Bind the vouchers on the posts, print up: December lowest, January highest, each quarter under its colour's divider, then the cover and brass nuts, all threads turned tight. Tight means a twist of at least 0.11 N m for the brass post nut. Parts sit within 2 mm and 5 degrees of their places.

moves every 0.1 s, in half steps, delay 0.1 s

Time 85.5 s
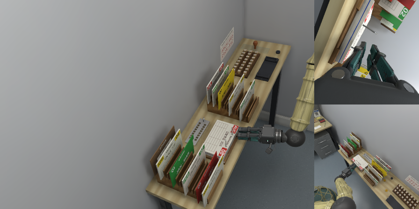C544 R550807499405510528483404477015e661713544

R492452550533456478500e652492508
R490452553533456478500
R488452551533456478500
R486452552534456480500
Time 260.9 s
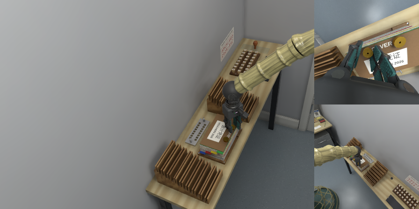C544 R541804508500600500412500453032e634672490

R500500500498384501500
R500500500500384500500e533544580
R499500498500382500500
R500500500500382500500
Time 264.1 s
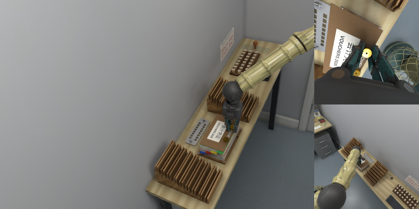C544 R541804508500600499587500451022e649696528

R502500501499620498500
R502500501501620498500e477448436
R502500501501620498500
R504500501501622498500
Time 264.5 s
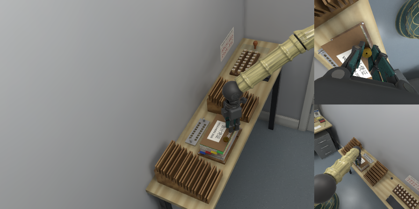C544 R541804508500600499519499402022e645685516

R504500501501622498500e467452420
R504500501501622498500
R505500503501622498500
R503500503501622498500e460466412
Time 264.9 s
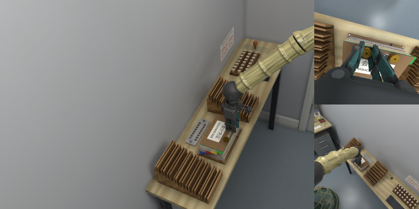C544 R541804508499600499435499424022e638675500

R503500503501620498500
R505500503501620498500
R503500503501622498500
R503500503501622498500e451490404
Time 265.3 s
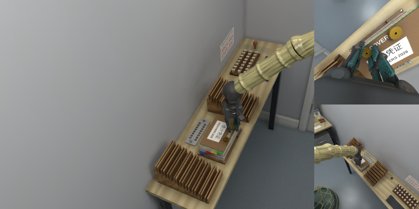C544 R541805508499600499400499503022e630669481

R503500503501620498500
R503500503501606498500
R503500503501586498500e464504431
R503498503501552498500
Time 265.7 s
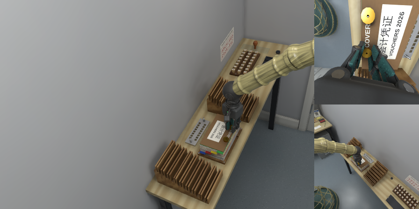C544 R541805508499600499436500577022e620668462

hold
hold
R503498503501502498512
hold
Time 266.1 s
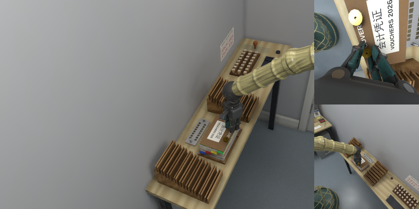C544 R541805508499600499455500589022e618669457

hold
hold
R499498498500500500500
R499484498500490500500
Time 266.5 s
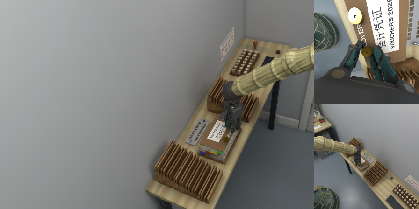C544 R541804508500600500455500589034e617669456

R499468498500474500500
R499472496500444500500
R496488493500416500500e539492562
R491500490500402500500
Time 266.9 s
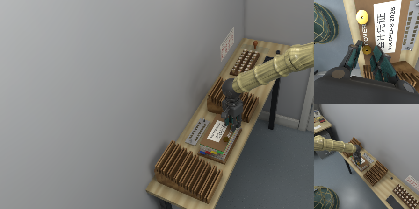C544 R541800508500600500436500577034e622667459

R490500488498396501510
R491500484498396501500
R491500484501396502540e535514577
R489500484501396502538
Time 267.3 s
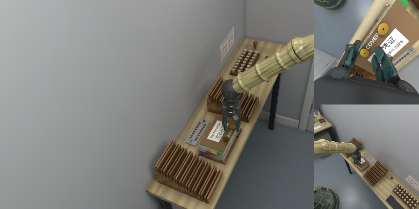C544 R539800505500600500401500511044e629667475

R489498482500396500540
R489500482500400500532
R489500482500410500517e519526565
R492500488500434500500e514522550
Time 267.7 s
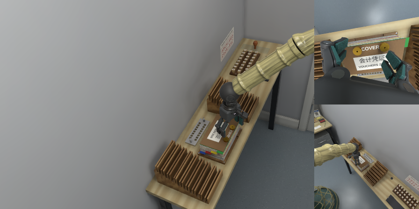C544 R537800502500600500422500438107e635672490

R496500493500458500500
R496498495498480501500
hold
R500500500500500500500
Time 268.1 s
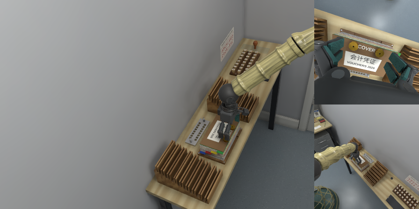C544 R535799500500600500449499414112e637675498

hold
hold
hold
hold
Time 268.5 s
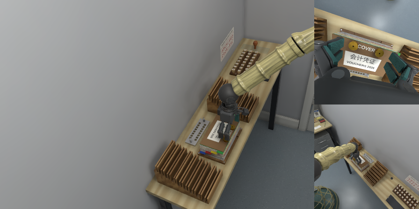C544 R535799500500600500449499414112e637675498

R501500498
hold
hold
hold
R498512501
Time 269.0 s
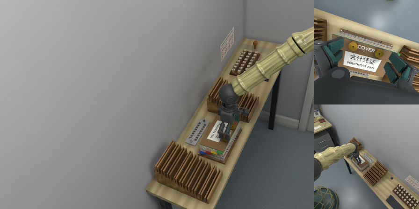C544 R536799500500600500449499414112e637675498

R498524501
R498536501
R500540500
R499530498
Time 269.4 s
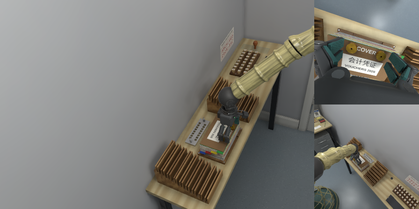C544 R535805500500600500449500414112e634677498

R499518498
R501510498
hold
hold
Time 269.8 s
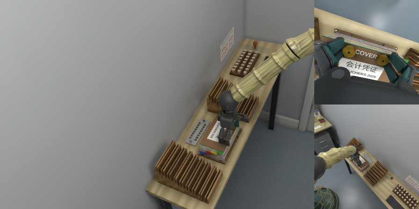C544 R535809500500600500449500414112e632678499

R500498500500500500476
hold
hold
hold
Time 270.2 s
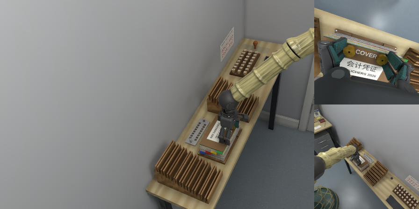C544 R535808499500600500449500414102e632678498

hold
hold
R495498504499500496500
R492488507495500491500
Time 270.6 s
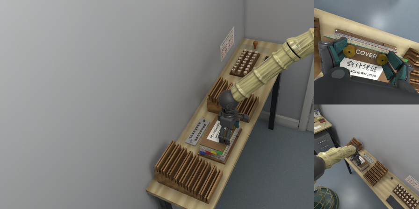C544 R535808499500600500449500414102e632678498

R488474508489500482500
R486460508486500475500
R486454508485500475500e476530519
R485448506488500481500e479524514
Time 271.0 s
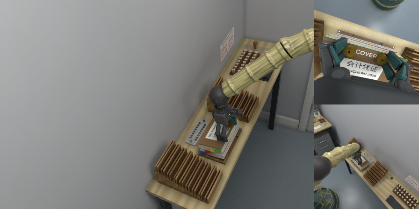C544 R533804501515598491449500414102e628683501

R489444505493496490500
R495440504499490498500
R500444506503474503500
R500446508503460503500
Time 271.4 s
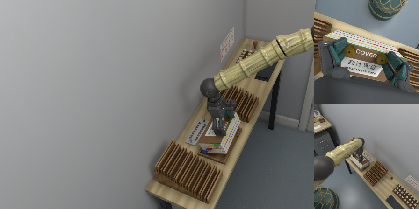C544 R531794503524596488454500411102e626686503

R499464511501450502500
R497480511501446502500
R499490511501446502500e504512515
R497490511501448502500e507510517
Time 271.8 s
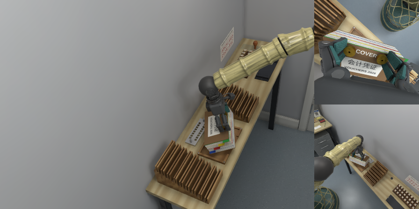C544 R531789505526596498492500400102e627685503

R497490511501448502500
R494490508501446504500
R493490506499446504500
R493488506499446502500
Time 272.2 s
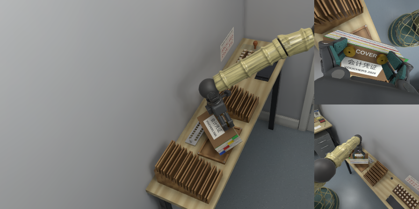C544 R530790508524597509534500406102e627687506

R493490506501448502500e509508518
R491490505501448502500e512508519
R492488502499446502500
R492488500499446502500
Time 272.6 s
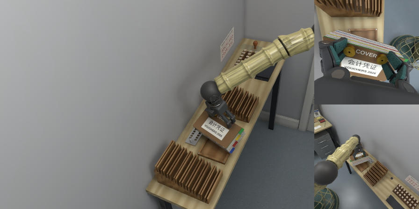C544 R528790510519596519570500428102e629689509

R492488500499446502500
R492488500498448501500
R491490498498448501500e517512524
R491490496498446501500
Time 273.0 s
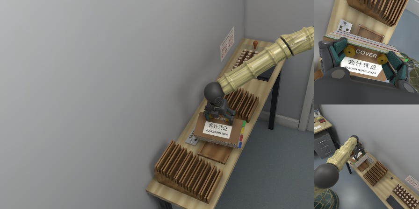C544 R527789510510596525593500463102e632689512

R493490496498446501500
R494490495498448501500
R494490493498448501500
R494490493496448501500e525520535
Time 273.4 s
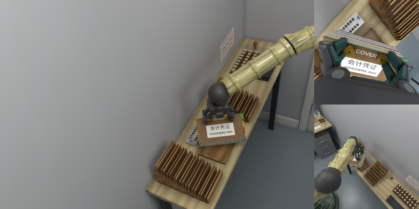C544 R525789510499596527600500505102e636692517

R496490493496448501500
R496490493496446501500
R497492490498446501500
R497496490498448501500e520528532
